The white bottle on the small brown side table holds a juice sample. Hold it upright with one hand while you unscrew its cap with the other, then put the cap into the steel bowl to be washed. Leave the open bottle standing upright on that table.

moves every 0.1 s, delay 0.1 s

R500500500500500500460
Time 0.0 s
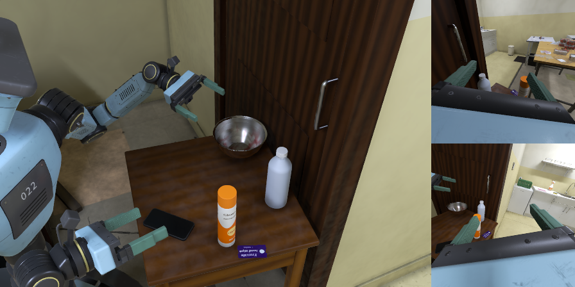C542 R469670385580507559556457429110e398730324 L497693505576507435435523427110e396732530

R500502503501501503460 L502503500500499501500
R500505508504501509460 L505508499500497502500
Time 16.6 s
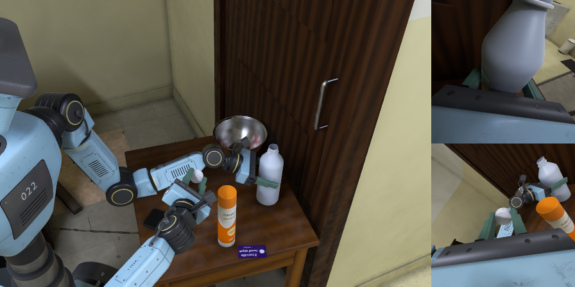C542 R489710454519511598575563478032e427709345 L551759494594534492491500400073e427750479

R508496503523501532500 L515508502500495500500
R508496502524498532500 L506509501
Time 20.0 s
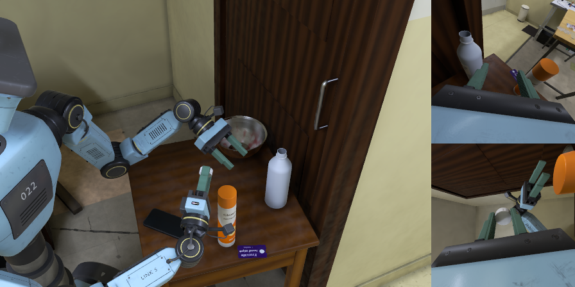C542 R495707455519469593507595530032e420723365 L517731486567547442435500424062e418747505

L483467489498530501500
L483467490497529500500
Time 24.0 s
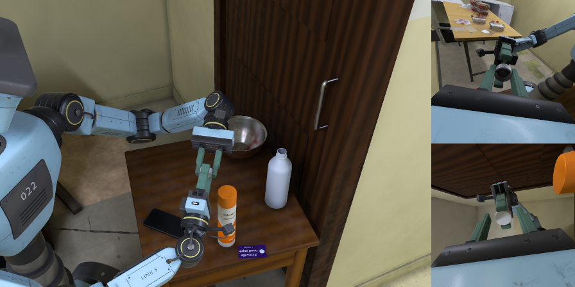C542 R495707455519469593507595530056e420723365 L493710451481531407402500520032e440727521

R498502492 L500499503
R496504482 L501498508
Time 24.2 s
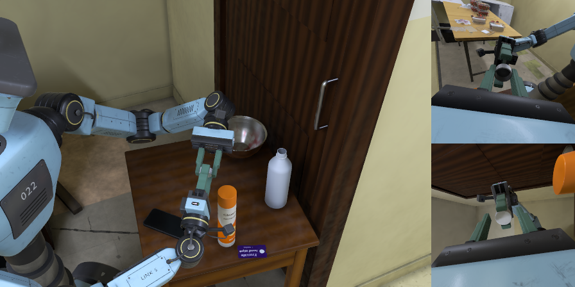C542 R495707455519469593507595530056e420723364 L493710451481531407402500520032e440727521

R494505472 L503496515501500501500
R493506465 L505495522503498503500
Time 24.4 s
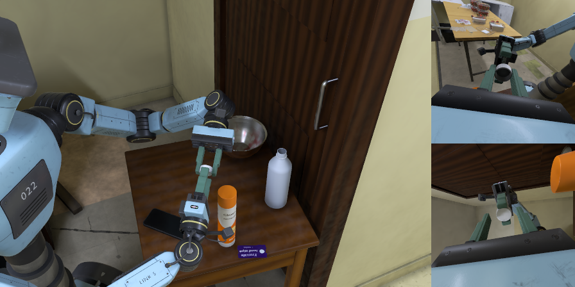C542 R494708451519469593507595530056e419725361 L493709453481531407402500520032e440726522

R493507463 L507496530507495506500
R493507463 L509498537511492509500e498481519
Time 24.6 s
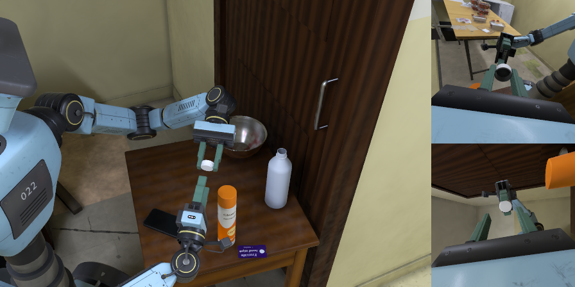C542 R492709444520469593507595530056e417727355 L495708457482532407402498519032e440724524

R493506469 L510500541515488511500
R495505478 L511503544517485513500
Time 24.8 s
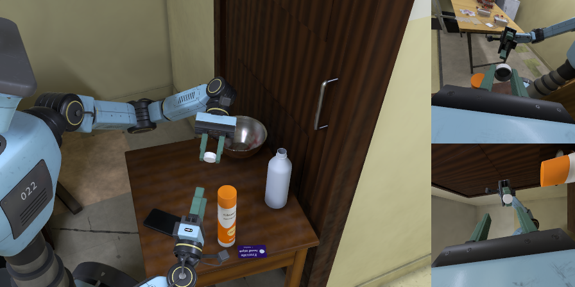C542 R491711436520469593507595530056e414728349 L496708465485538409401491513032e440720528

R497502488 L512503546518483514500
L513503546518481514500
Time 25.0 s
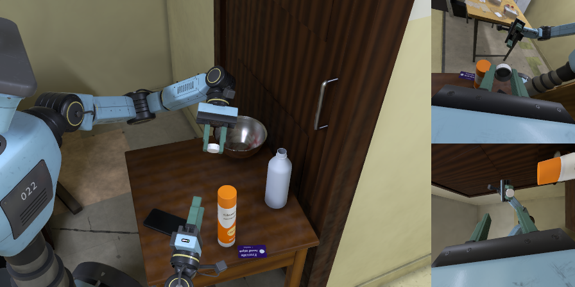C542 R490712431520469593506595530056e412729345 L499709474490549413402480500032e438714534

R500500499 L512503546517480513500e491469521
L511503546516480512500e490467520
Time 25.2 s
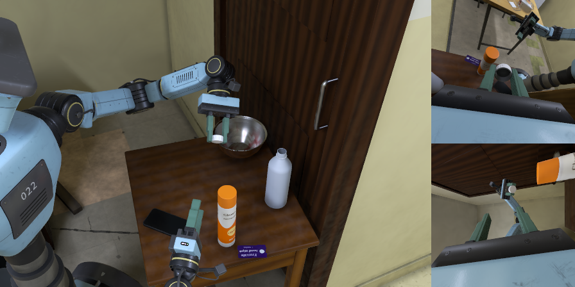C542 R489712430519469593507595530056e412729344 L502709484496559419406471483032e437708538

L512503546516479511500e493471515
L512502545515477510500e494479510
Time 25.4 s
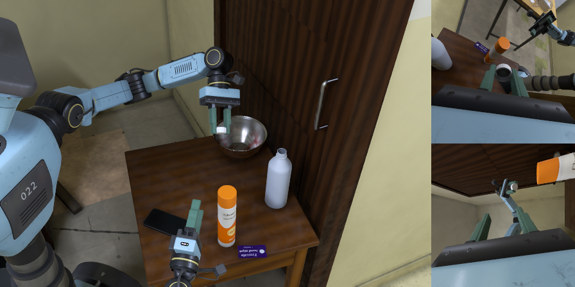C542 R489712430519469593507595530056e412729344 L504710494502568427413466466032e435701543

L512502546515476508500
R500500500 L512502547514476507500
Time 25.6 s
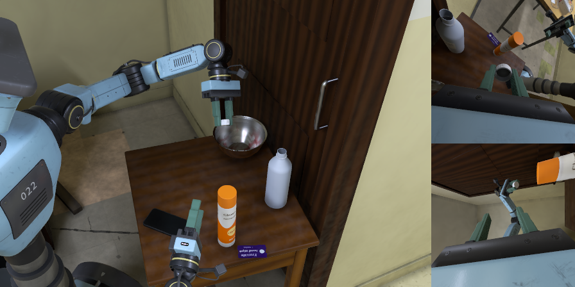C542 R489712429519469593507595530056e412729344 L507711504508576436423464448032e434696545

L512502547513475506500
L512502547513474505500
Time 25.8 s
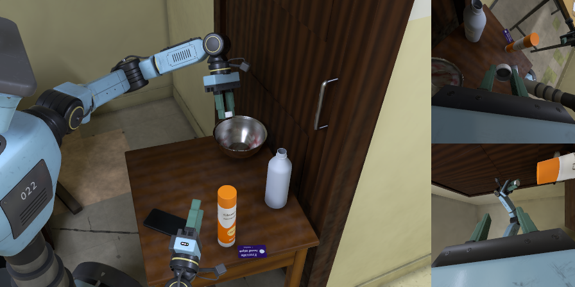C542 R489712430519469593507595530056e412729344 L509711515514583446435466431032e433693546

L510501540510478504500
L506501525506486502500
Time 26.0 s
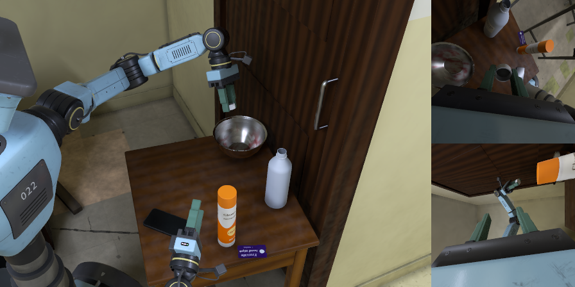C542 R489712429519469593507595530056e412729344 L512711525520588458451471418032e433691547

L504500515504492501500
L503501511503494500500
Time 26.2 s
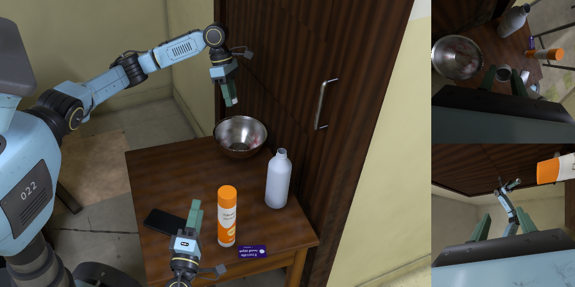C542 R489712430519469593507595530056e412729344 L513712531522591464462474411032e433690547

L503501511503494500500
L503501511503493500500
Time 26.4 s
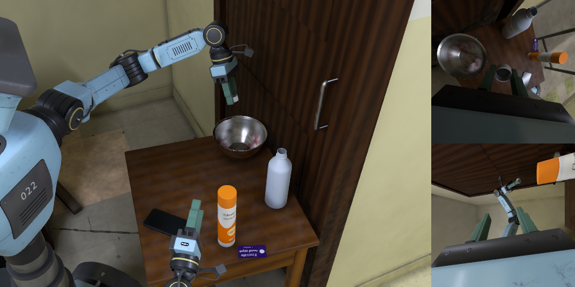C542 R489712429519469593507595530056e412729344 L514712533524592467466477409032e433690547

L502500513503493500500e502505498
L501500515503493500500e510521490
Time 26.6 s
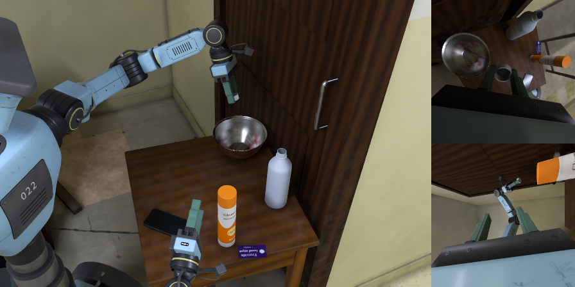C542 R489712430519469593507595530056e412729344 L515712536525592471471478407032e433690547

L502502515503492500500e520531482
L507507522505485500500e524535475
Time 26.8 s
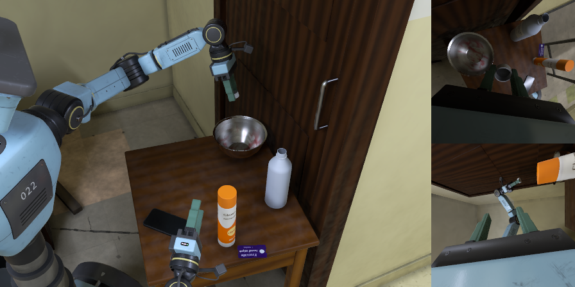C542 R489712429519469593507595530056e412729344 L515712539527593474475481405032e434694545

L508514530508478500500e523534472
L507526528508475499500e518539468
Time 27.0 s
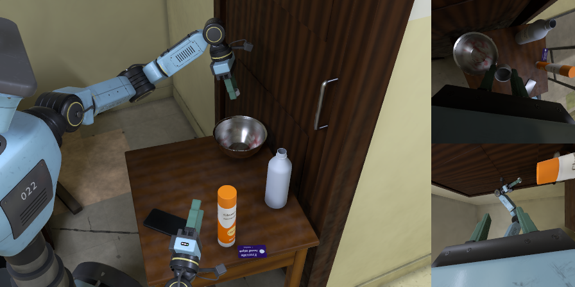C542 R489712430519469593507595530056e412729344 L516713543529594480485483403032e439701540

Re502497498 L505538522508476497500e511544465
L503548515508477496500e505548460
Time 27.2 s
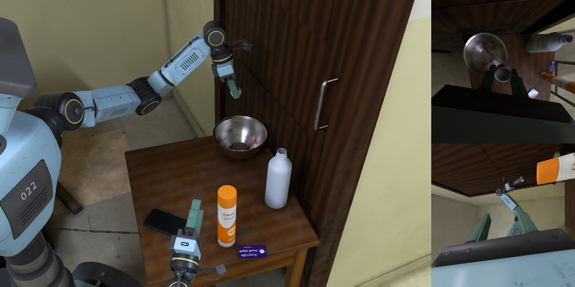C542 R489712430519469593507595530056e412729344 L518718549532594490502489401032e443709534

L502552511508478496500e502546456
L502555510507478495500e501543452
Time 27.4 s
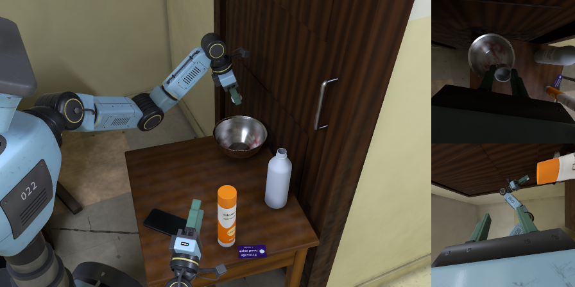C542 R490712429519469593507595530056e412729344 L519728552536593501519494402032e444719526

R500500500 L502554510506479494500e501537449
L502549508506481494500e501529451
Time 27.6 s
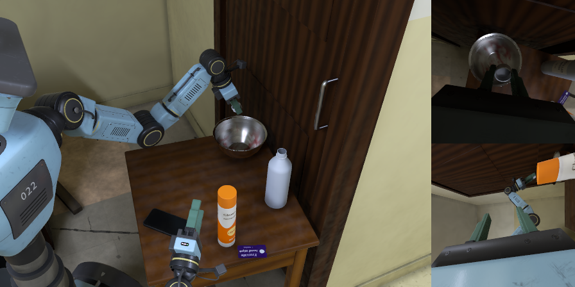C542 R489712429519469593507595530056e412729344 L519739554538592511534497406032e445728516

L501541507506484494500e502520457
L500529505504489496500e502512468
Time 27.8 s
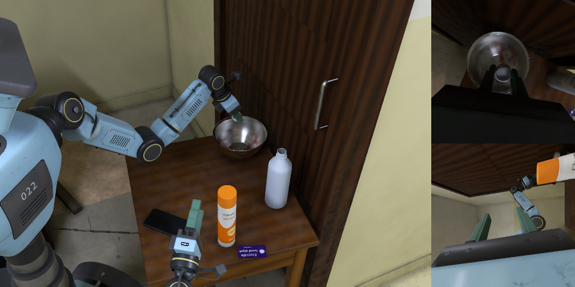C542 R490712429519469593507595530056e412729344 L520750556540589520547499412032e445734505

L500518503503493497500e502506480
L500509502e501503490
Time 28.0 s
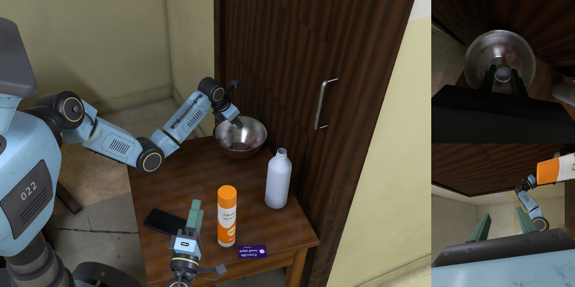C542 R490712429519469593507595530056e412729344 L520757557541587526555500416032e446737498

hold
L500500500
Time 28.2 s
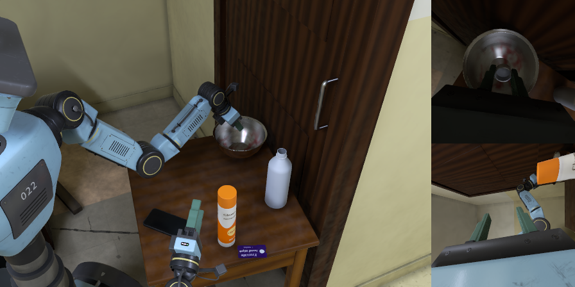C542 R489712429519469593507595530056e412729344 L520759557541586529557500418032e446738496

hold
L500501500
L501505501
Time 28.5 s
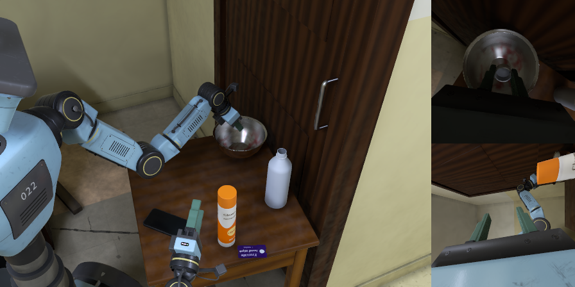C542 R489712429519469593507595530056e412729344 L520759557541586529557500418032e446738495

L502512502e504499494
L504521503e509497488
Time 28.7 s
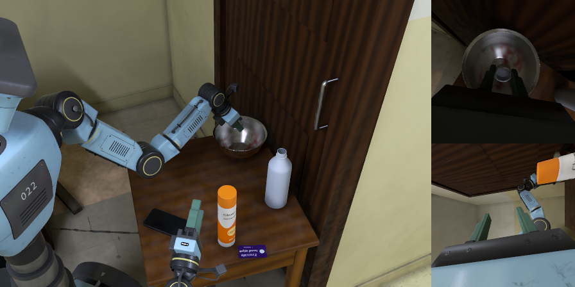C542 R489712429519469593507595530056e412729344 L520760558541586529557500418032e446738495

L506528503e512495485
L507532505e513494487
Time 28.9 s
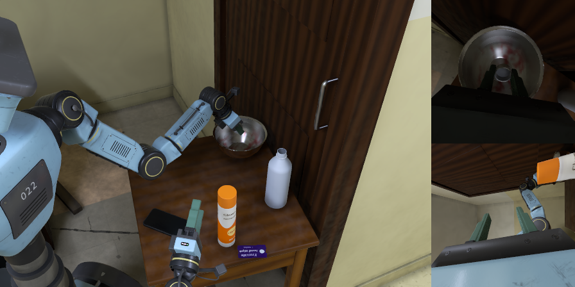C542 R489712429519469593507595530056e412729344 L521766558541587529557500418032e447737493

L508534505e513493490
L507533505e513491494
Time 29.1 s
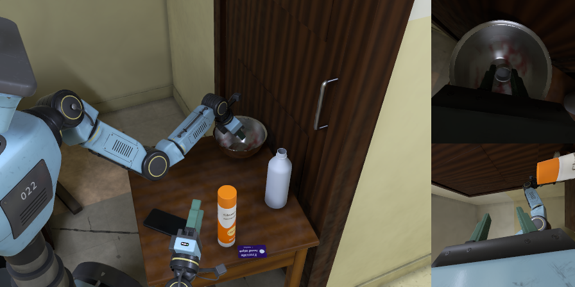C542 R489712430519469593507595530056e412729344 L523773559541587528557500418032e450736490

L506530504e512490496
L505523503e511491498
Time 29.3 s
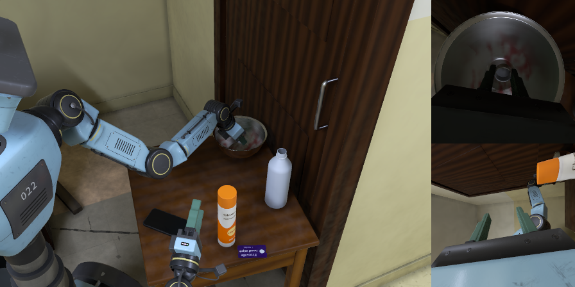C542 R490712429519469593507595530056e412729344 L525780560541587528557500418032e453734489

L503516502e508494499
L502509502e505496501
